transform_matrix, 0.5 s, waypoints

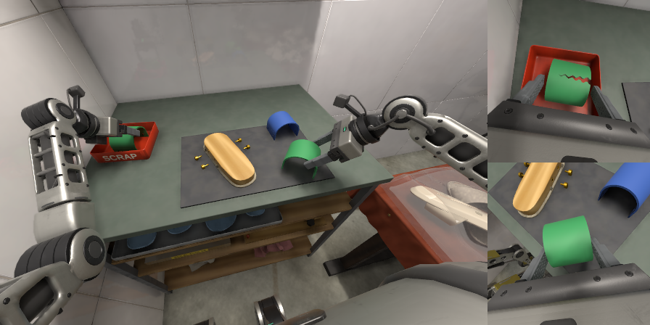R 408 -306 80, 40 47 -79, 77 -64 0, 78. L 669 237 73, 66 -19 -73, -27 -96 0, 90. Camera 117 -22 429, 65 -19 -73, -27 -96 0
right matrix: 0.506 0.765 0.397 0.408 0.606 -0.643 0.468 -0.306 0.613 0.004 -0.790 0.080; gripper: 0.078
left matrix: 0.701 -0.274 0.659 0.669 -0.200 -0.962 -0.187 0.237 0.685 -0.001 -0.729 0.073; gripper: 0.090

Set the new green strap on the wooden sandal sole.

right matrix: 0.305 0.922 0.238 0.445 0.726 -0.386 0.569 -0.252 0.617 -0.001 -0.787 0.109; gripper: 0.074
left matrix: 0.679 -0.427 0.597 0.646 -0.353 -0.903 -0.244 0.197 0.644 -0.045 -0.764 0.103; gripper: 0.078
